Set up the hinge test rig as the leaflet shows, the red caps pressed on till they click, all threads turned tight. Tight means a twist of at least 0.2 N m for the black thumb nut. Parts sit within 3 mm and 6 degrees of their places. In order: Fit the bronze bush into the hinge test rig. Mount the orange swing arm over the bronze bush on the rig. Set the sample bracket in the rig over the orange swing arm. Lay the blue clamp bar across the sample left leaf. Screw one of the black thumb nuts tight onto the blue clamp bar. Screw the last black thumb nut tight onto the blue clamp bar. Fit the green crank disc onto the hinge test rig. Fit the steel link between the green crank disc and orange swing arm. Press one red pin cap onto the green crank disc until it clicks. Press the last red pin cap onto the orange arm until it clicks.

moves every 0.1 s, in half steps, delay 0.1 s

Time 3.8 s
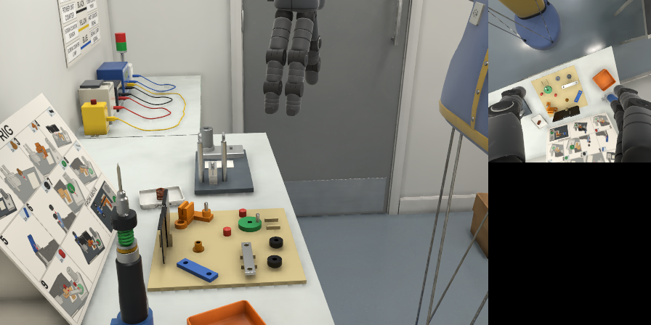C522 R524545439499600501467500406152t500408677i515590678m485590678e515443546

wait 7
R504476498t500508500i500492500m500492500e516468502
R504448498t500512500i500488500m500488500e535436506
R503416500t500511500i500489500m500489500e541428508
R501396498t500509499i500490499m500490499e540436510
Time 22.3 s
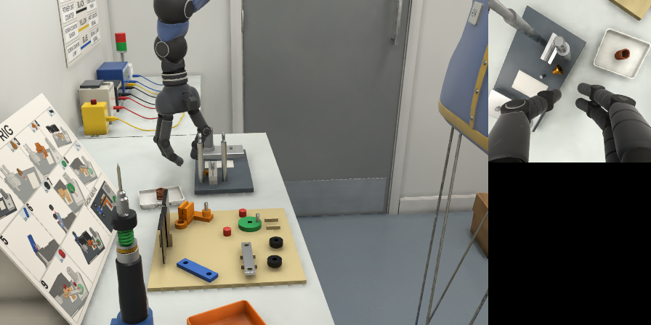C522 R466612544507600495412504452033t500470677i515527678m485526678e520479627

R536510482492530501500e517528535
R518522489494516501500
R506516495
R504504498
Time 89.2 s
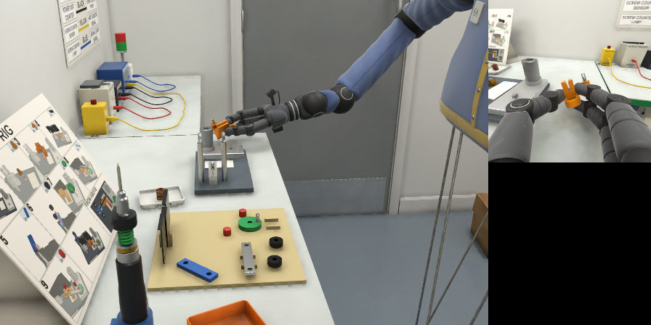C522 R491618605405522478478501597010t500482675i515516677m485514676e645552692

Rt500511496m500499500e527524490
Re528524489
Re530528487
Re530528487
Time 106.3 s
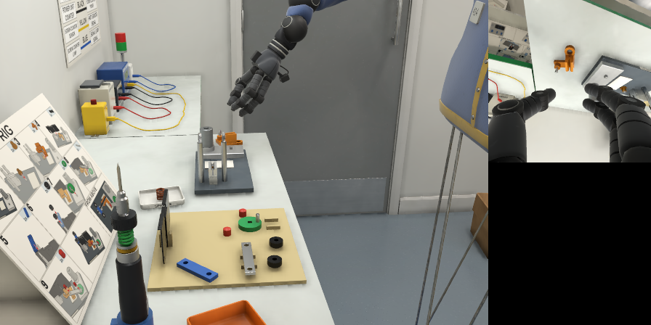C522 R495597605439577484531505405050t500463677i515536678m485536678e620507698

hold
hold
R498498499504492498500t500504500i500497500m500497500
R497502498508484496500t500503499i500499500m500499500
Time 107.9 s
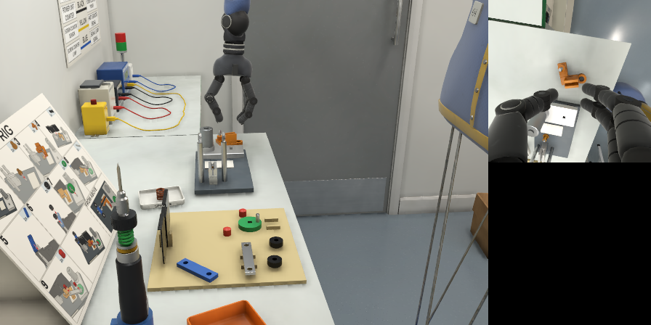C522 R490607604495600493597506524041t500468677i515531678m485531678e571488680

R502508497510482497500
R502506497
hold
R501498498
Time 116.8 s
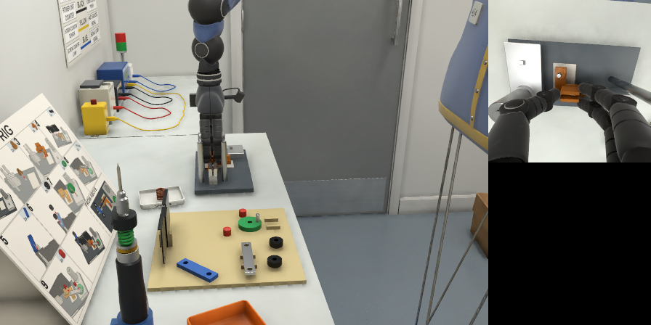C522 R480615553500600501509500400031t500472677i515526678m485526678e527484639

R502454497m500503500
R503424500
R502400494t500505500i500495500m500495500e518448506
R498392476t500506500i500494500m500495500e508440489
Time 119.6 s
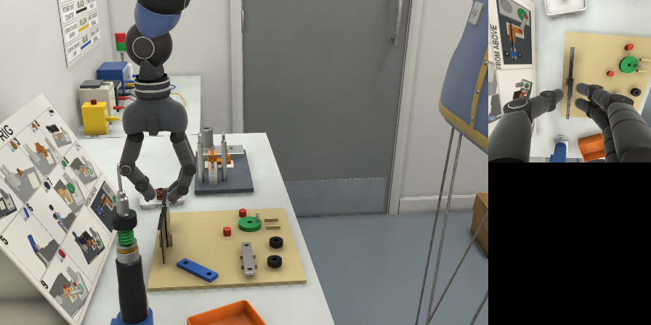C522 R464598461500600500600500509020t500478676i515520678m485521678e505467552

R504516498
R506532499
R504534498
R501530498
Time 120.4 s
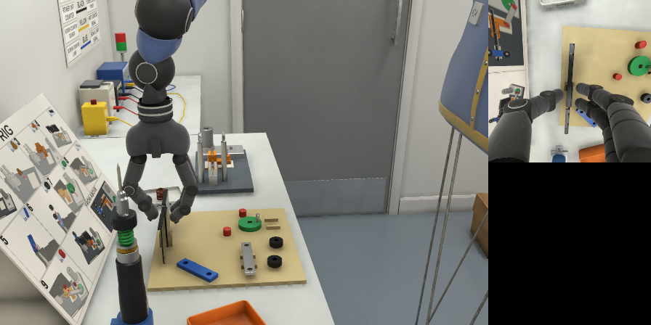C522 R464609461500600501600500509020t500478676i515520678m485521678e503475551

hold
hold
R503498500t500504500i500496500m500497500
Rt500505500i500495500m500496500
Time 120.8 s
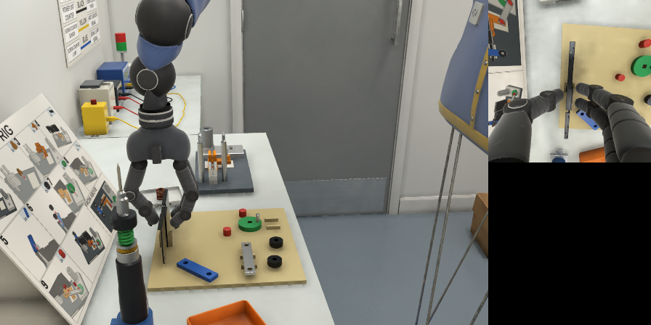C522 R464611461500600500600500509019t500478676i515520678m485521678e503475551

hold
Rt500505500i500495500m500496500
Rt500505500i500495500m500496500
Ri500495500m500496500
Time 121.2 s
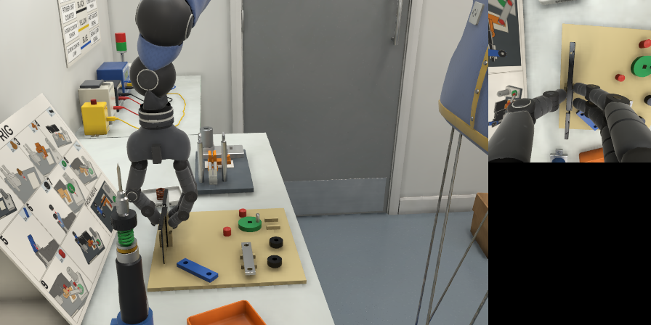C522 R464611461500600500600500509008t500484677i515514678m485516678e503475551

Rt500499500i500500499m500496500
Rt500504498i500497498m500498499
Rt500510496i500493497m500495498
Rt500515493i500489496m500492496
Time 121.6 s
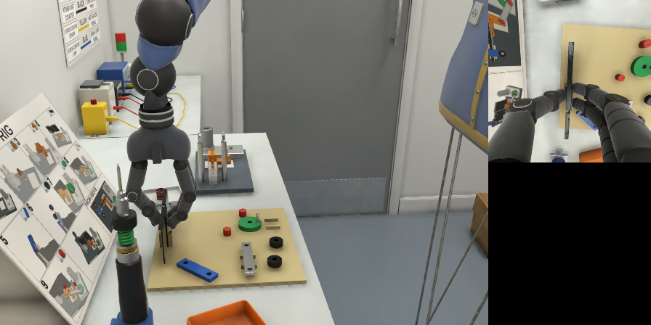C522 R464611461500600500600500509007t500485676i515514678m485515678e503475551

Rt500515494i500488496m500491496
Rm500490496
hold
hold
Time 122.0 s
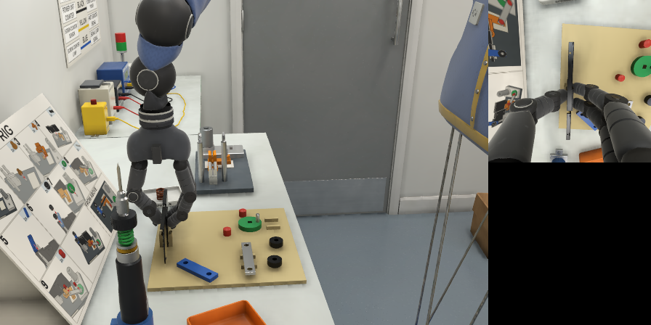C522 R464611461500600500600500509005t500486676i515513678m485514677e503475551

R501474498
R503446500e508466506
R504416511e513446520
R508400529e517438538
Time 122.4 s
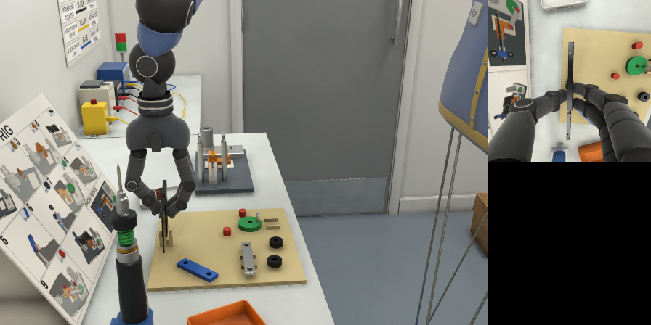C522 R465600462500600500600500509005t500486676i515513678m485514677e504468553

R513406562e520438567
R518424590e522446591
R520440607e524456605
R524452612e526466609
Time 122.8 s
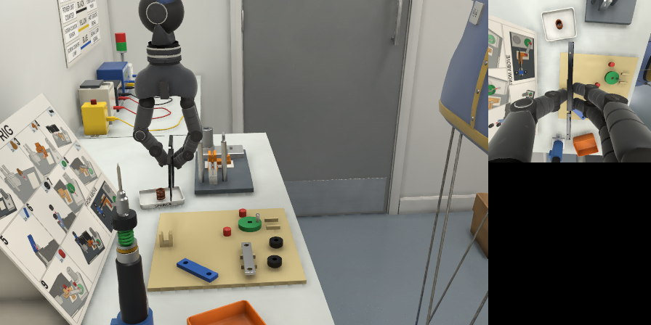C522 R467585477499600500600501509005t500486676i515513678m485514677e508457567

R524458618e530472610
R524460618501502498500e536474609
R526462616e540478607
R526464619e544480605
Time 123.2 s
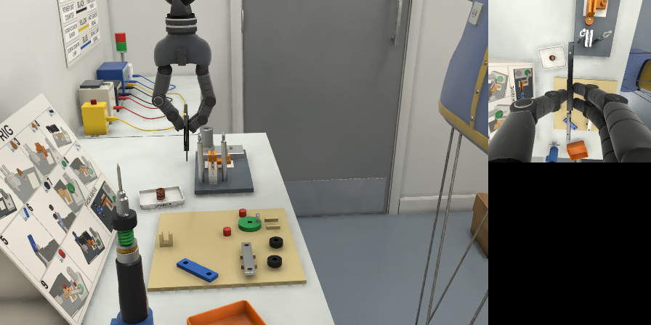C522 R472576503499600499600501508005t500486676i515513678m485514677e515449592

R526468619e548484603
R525472621501502498500e552490604
R523490620e550502600
R522514611e542516588
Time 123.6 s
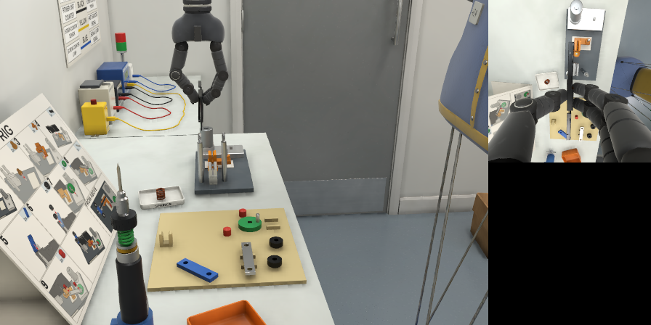C522 R478570529499600499600501507005t500486676i515513678m485514677e527445616

R517556578e516538559
R509594534e484556521
R504602508e470560500
R503586500e472554497
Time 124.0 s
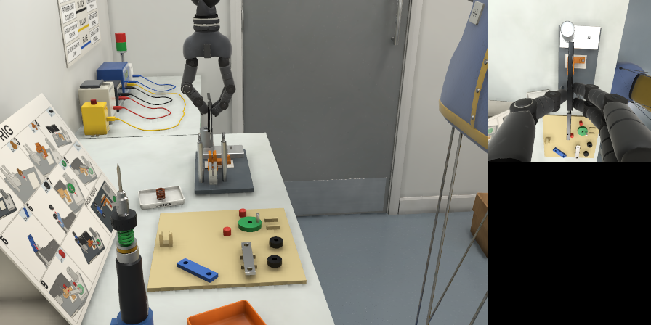C522 R480585544500600500600500507005t500486676i515513678m485514677e531452629

R504560498e481542498
R506540499e487530498
R503518500
hold
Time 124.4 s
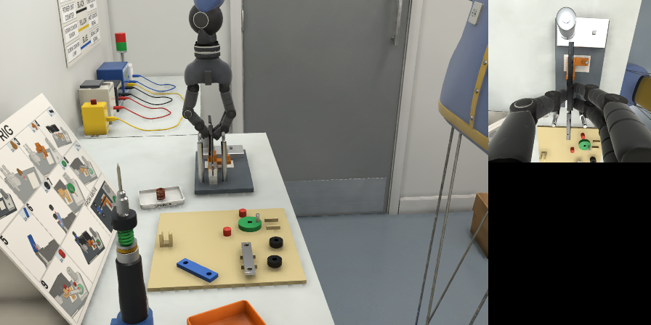C522 R480598544500600500600500507005t500486676i515513678m485514677e526461628

hold
hold
R502498497501502498500
R502500494503502492500
R502502491503502492500
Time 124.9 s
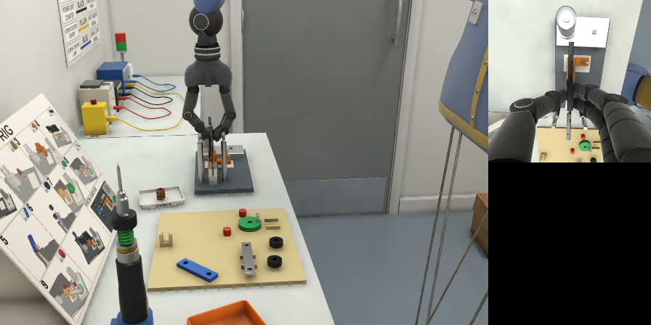C522 R481598544501600501600499506005t500486676i515513678m485514677e525461626

R499502494
R501504498
R503506500500500500500
R504508498
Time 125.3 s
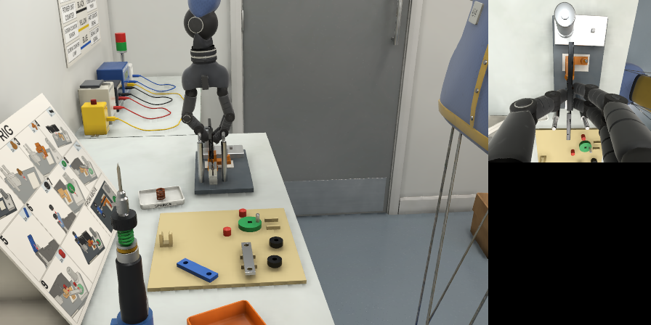C522 R480599543504600502600496505005t500486676i515513678m485514677e524462625

R502508497
R502508497
R502508497
R501496498
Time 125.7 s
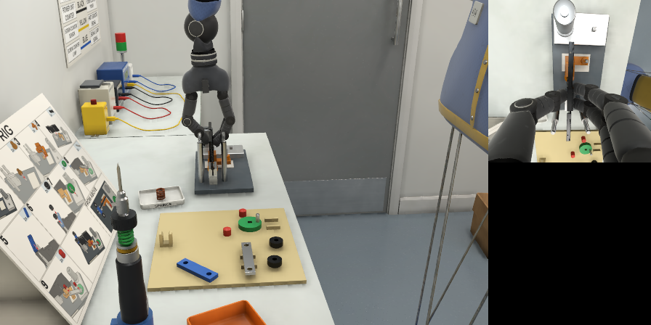C522 R480601543504600501600496505005t500486676i515513678m485514677e524463625

R501496498
hold
hold
hold
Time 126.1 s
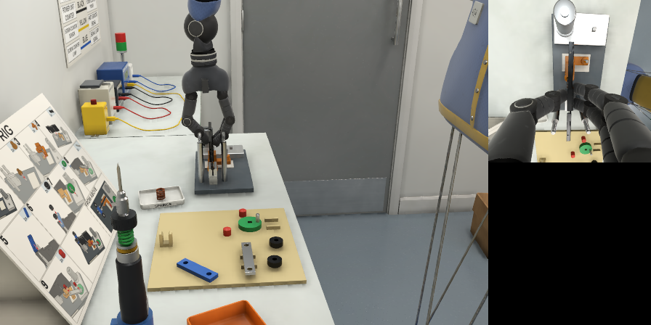C522 R480601543504600501600496506005t500486676i515513678m485514677e524463625

hold
hold
hold
R503498500
R503498500500498500500
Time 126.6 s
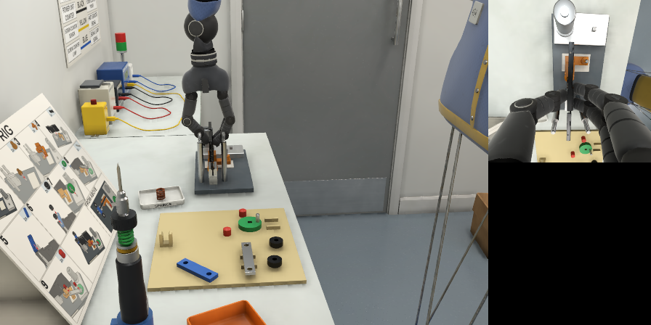C522 R480601543504600501600496505005t500486676i515513678m485514677e524463625

R504498498
R504500498
R504500498
R503500500
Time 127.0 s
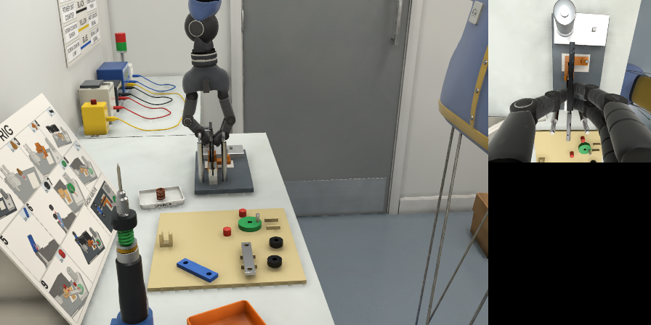C522 R481601543504600501600496506005t500486676i515514678m485514677e524463626

R502500501
R500500500
hold
R501500496
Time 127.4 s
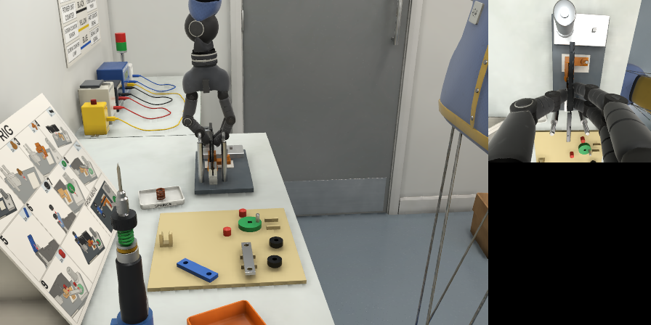C522 R480601544504600501600496506005t500486676i515514678m485514677e524463626

hold
R502502497
R504506498
R504510498
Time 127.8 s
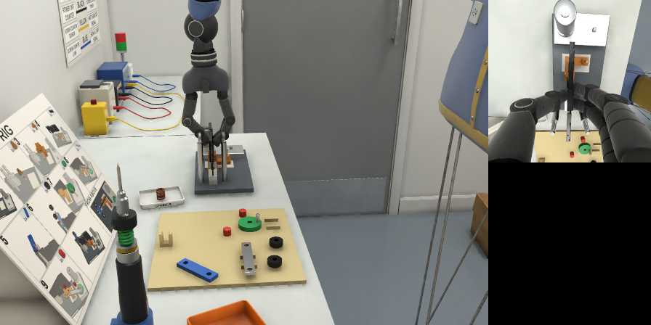C522 R480601543504600501600496506005t500486676i515514678m485514677e524463626

R501496498
Rt500512495i500487495
hold
hold
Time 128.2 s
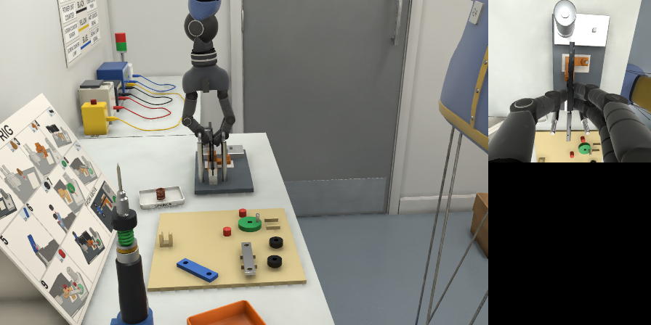C522 R480601543504600501600496506005t500486676i515514678m485515677e524463626

hold
hold
hold
R502498497
R505498496
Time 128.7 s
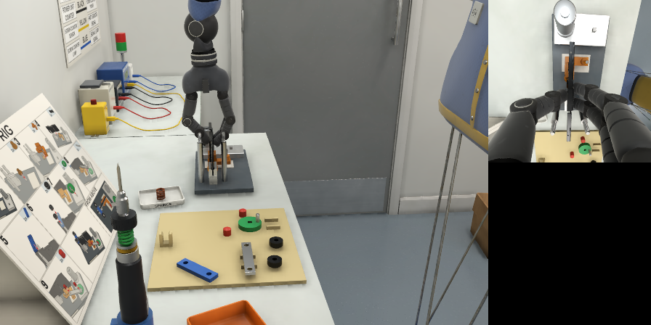C522 R480601543504600501600496506005t500486676i515514678m485515677e524463626

hold
R504500501
R502500501
R500500500
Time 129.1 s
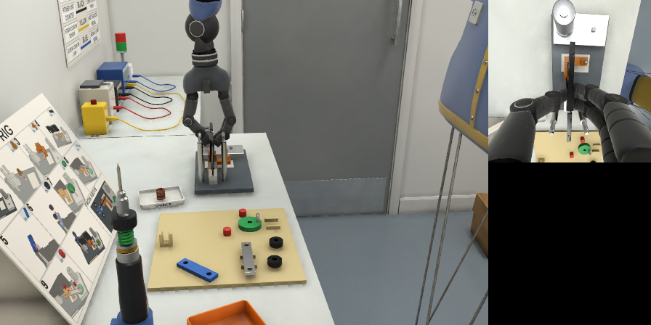C522 R481601544504600501600496506005t500486676i515514678m485515677e524463626

R498500496
R499500494
R502500494
R505500494
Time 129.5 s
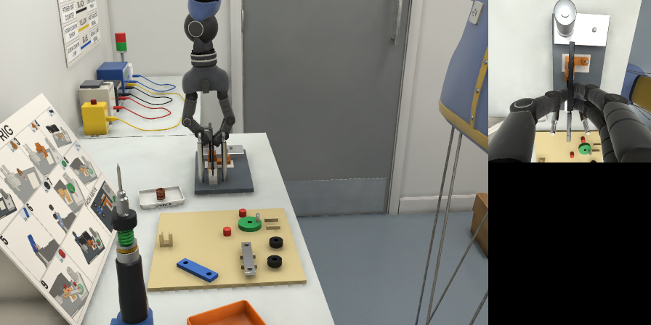C522 R480601543504600501600496506005t500486676i515514678m485515677e524464626

R505500496
R506502499
R503506500
R500510500
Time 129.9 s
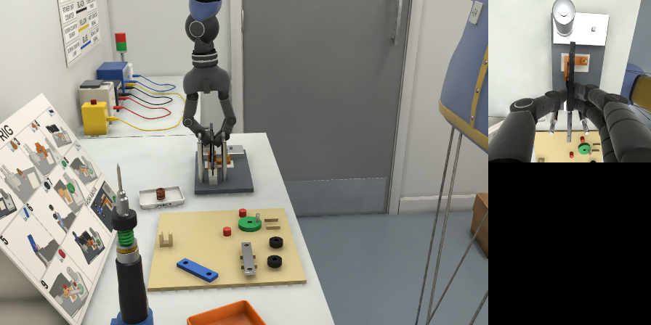C522 R481601543504600501600496506005t500487676i515514678m485515677e524464626

R501496498
hold
hold
hold
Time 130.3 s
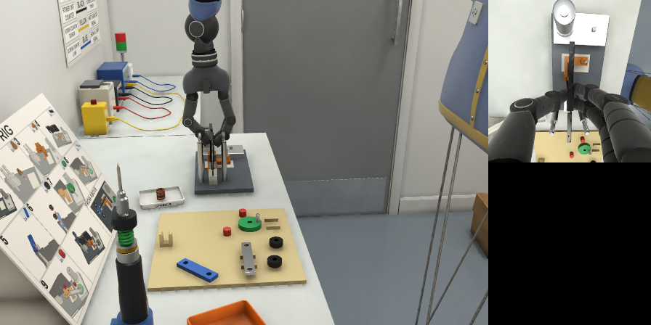C522 R481601543504600501600496506005t500487676i515514678m485515678e524464626

hold
hold
hold
R501496498504502501500
R498492499508502499500
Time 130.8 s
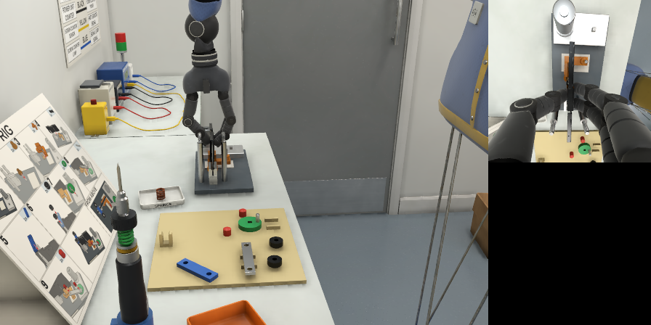C522 R481601543504600502600496506005t500487676i515514678m485515678e523463625

R500492497511500498500
R500494497510500500500
R500498497506502499500
R503502500
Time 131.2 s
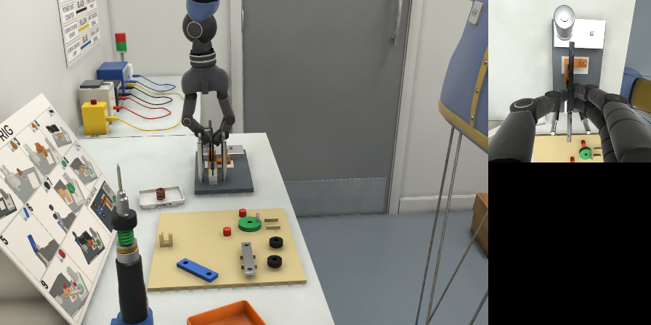C522 R480600543505600508600495505005t500486676i515513678m485515678e521462620

R503504500
R503506500
R501506498
R502506497t500512495i500487494
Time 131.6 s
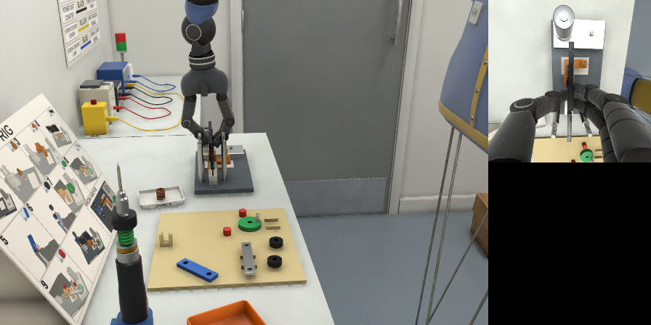C522 R480602544506599509600494504005t500486676i515513678m485515678e520463619

R502506497
R501506498
hold
hold
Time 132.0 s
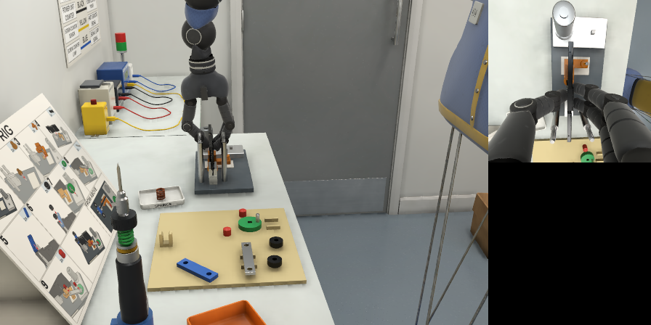C522 R480604543506599509600494504005t500486676i515513678m485515678e520464619

Rt500510496i500489496m500492497
Rt500504499i500496499m500497499
Rt500499500i500501500m500501500
Rt500498500i500502500m500502500
Rt500497500i500503500m500503500
Rt500496500i500504500m500504500
Rt500494500i500505500m500505500
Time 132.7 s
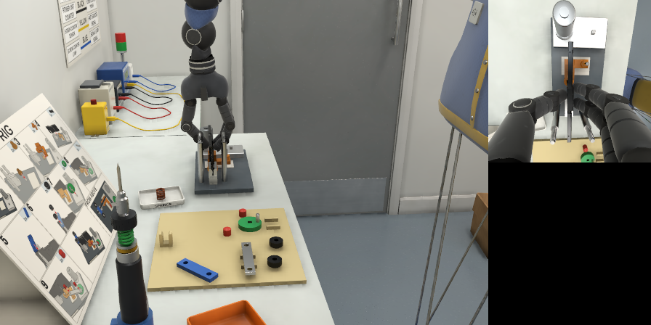C522 R480604544505599509600494504010t500484677i515516678m485517678e520464619

Rm500502500
hold
hold
hold
